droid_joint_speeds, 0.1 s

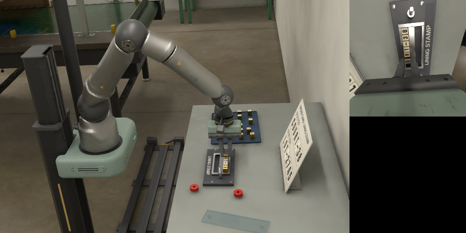R joints 37 35 36 112 -29 43 107, 511 -67 46, 0 0 -100, -100 1 0, 15. Torso joints 464. Base. Camera 596 -1552 977, -15 87 -46, 99 12 -9

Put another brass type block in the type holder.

[-0.04, 0.05, -0.05, 0.01, -0.04, -0.07, 0.03, 1.00, 0.000, 0.000, 0.000, 0.00]
